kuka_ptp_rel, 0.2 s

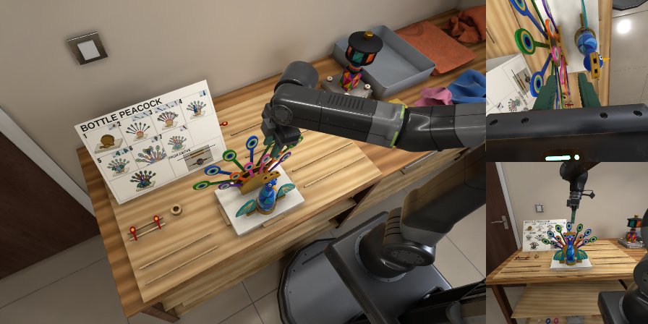R joints -38 12 86 4 74 134, 419 221 298, 5 14 -99, -99 12 -4, 32. Torso joints 377. Base. Camera 62 513 944, 46 -27 -85, -48 -88 2

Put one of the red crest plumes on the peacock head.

PTP_REL {A1 7.43, A2 2.25, A3 -4.88, A4 4.45, A5 -1.27, A6 -4.81}
GRIP(39.8)
